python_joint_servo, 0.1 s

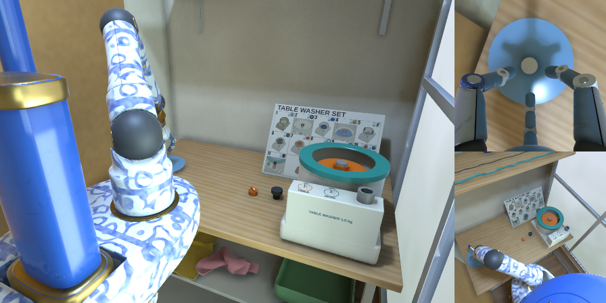R joints -49 45 -18 106 54 14 80, 512 309 79, 31 21 -93, -1 -97 -22, 51, tips 0 -34 146, 29 17 146, -29 17 146. Torso joints 589. Base. Camera -396 -437 569, 83 40 -39, 43 -90 0
arm.servo_j([-0.850, 0.779, -0.322, 1.850, 0.944, 0.252, 1.389])
arm.gripper.move(0.051)
arm.move_thumb(0.000, -0.034, 0.146)
arm.move_index(0.029, 0.017, 0.146)
arm.move_middle(-0.029, 0.017, 0.146)
torso.move(0.589)
base.move(0.000, 0.000, 0.000)

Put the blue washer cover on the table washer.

arm.servo_j([-0.864, 0.789, -0.345, 1.834, 0.933, 0.279, 1.408])
arm.gripper.move(0.052)
